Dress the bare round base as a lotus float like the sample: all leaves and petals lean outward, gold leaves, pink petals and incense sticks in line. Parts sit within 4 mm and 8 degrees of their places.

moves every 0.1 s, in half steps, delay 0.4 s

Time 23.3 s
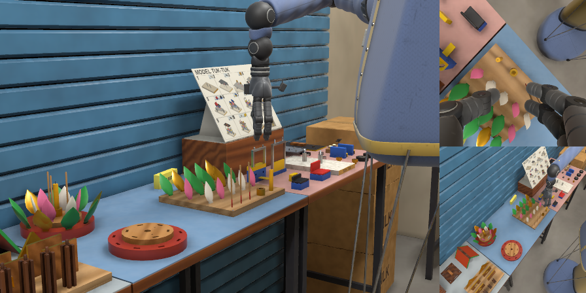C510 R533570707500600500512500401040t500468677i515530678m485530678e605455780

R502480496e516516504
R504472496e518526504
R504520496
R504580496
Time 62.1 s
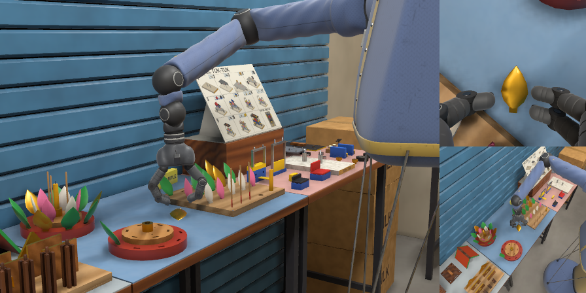C510 R470616669505600496400505493050t500463660i515535661m485535661e527487750

R500510498502500506500
R500524498502500510500
R502530496502500510500
R500526498504500508500
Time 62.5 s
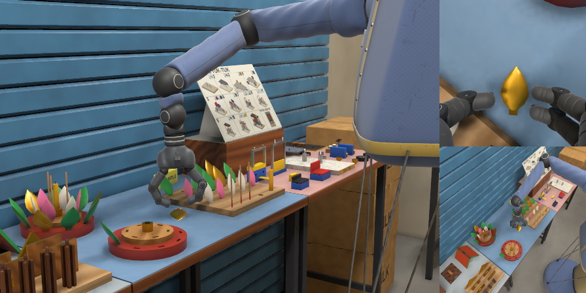C510 R470617669505600496400504493050t500463660i515535661m485535661e527488750

R500522496
R500514496e500506500
R502506498
hold
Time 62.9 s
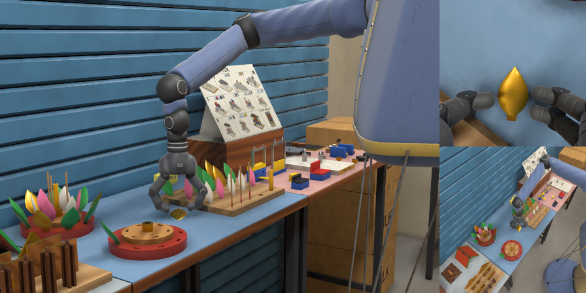C510 R470622668499600497400499493050t500463660i515535661m485535661e527490750

hold
Rt500504499i500496499m500496499
Rt500505499i500495499m500495499
hold
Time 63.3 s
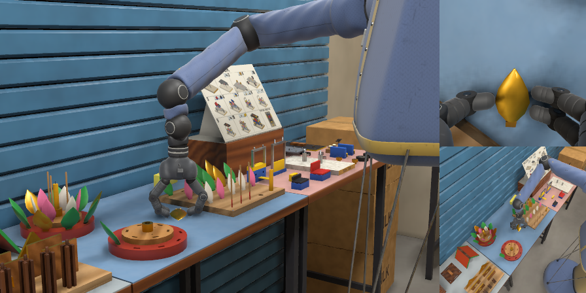C510 R470625668498600498400498493049t500464659i515535661m485535661e527492749

Rt500502500i500494500m500499500
Ri500498500
Rt500503499i500499499m500498499
Rt500505499i500498499m500497499
hold
